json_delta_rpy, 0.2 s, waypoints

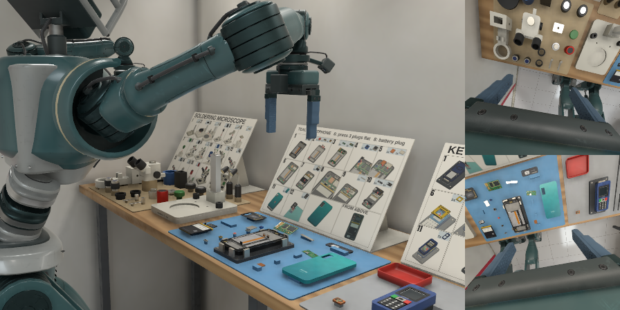R 400 -318 305, 0 0 -100, 0 -100 0, 110. L 366 430 295, 0 0 -100, 0 -100 0, 110. Base. Camera -268 -1019 415, 59 79 -17, 80 -59 1

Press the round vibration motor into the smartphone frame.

{"right": {"position": {"x": -0.4, "y": -0.5, "z": 0.0}, "rotation": {"roll": 0.1, "pitch": 0.0, "yaw": 0.0}}, "left": {"position": {"x": -0.4, "y": -0.5, "z": 0.4}, "rotation": {"roll": 0.1, "pitch": 0.0, "yaw": 0.0}}, "base": {"forward": 3.0, "left": 7.1, "turn_left": 0.3}}
